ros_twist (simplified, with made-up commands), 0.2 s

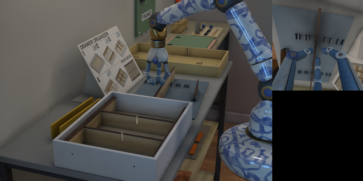R 469 -284 100, -1 0 -100, 84 -54 -1, 25, tips 0 -21 147, 17 10 147, -18 10 147. Camera 368 1355 696, 11 -93 -36, -99 -12 0

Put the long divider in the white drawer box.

twist: {linear: {x: -0.055, y: -0.233, z: -0.021}, angular: {x: -0.02, y: -0.01, z: 0.97}}
gripper: {position: 0.025}
thumb: {thumb_x: 0.000, thumb_y: 0.000, thumb_z: 0.000}
index: {index_x: 0.000, index_y: 0.000, index_z: 0.000}
middle: {middle_x: 0.000, middle_y: 0.000, middle_z: 0.000}
